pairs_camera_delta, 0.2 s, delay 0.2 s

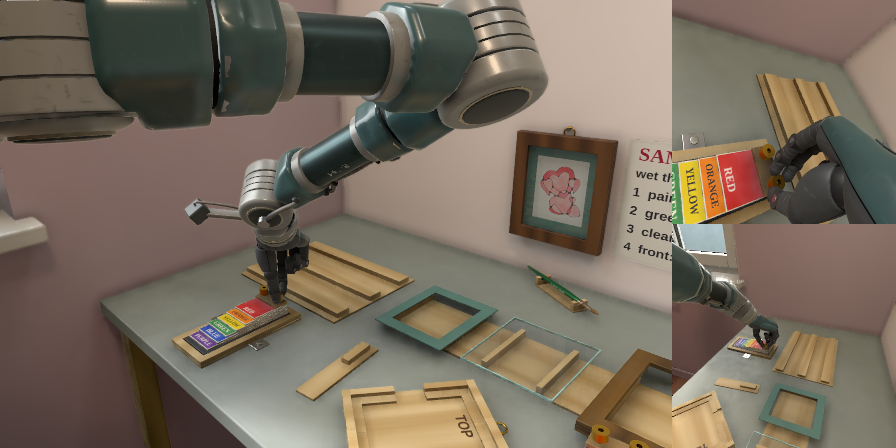R -96 108 846, 3 94 35, 0 -35 94, 10, tips 15 34 124, 24 58 125, 7 60 125, -10 40 62, -21 39 56. Base. Camera 449, -4 -94 -35

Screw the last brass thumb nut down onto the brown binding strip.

position x=-1 y=+2 z=+3 rotation rx=+1.2 ry=+47.8 rz=+18.0 grip=-10 thumb thumb_x=+1 thumb_y=+4 thumb_z=-1 index index_x=-1 index_y=-2 index_z=+0 middle middle_x=+0 middle_y=-3 middle_z=-1 ring ring_x=-1 ring_y=+1 ring_z=-2 little little_x=+0 little_y=+1 little_z=-2 | base forward=+0 left=+0 turn_left=+0.0
